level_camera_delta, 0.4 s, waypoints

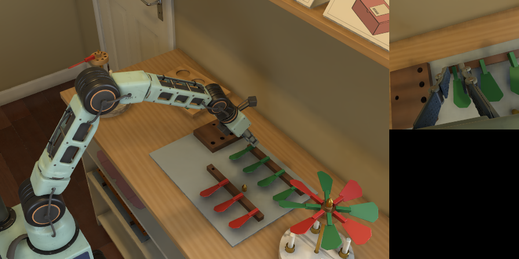R 166 1079 1161, 44 84 31, 57 0 -82, 22. Base. Camera 2019, -1 67 75, 100 2 0

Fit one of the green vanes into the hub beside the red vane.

R498526501500501500500 B500500500
